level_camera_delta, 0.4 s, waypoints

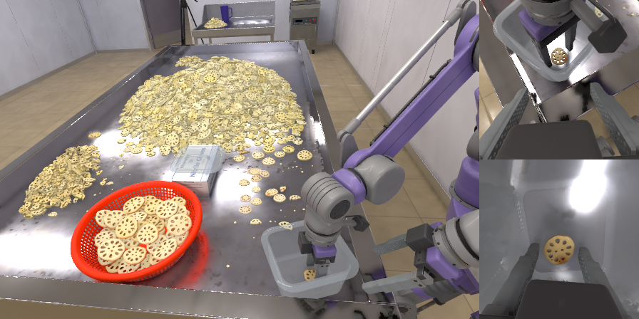R 134 584 359, 0 100 0, -6 0 100, 51. L 225 475 300, -49 82 31, 53 0 85, 80. Camera 605, -4 58 82, 100 6 0

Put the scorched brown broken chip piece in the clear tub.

R497388513500503500500 L500500500
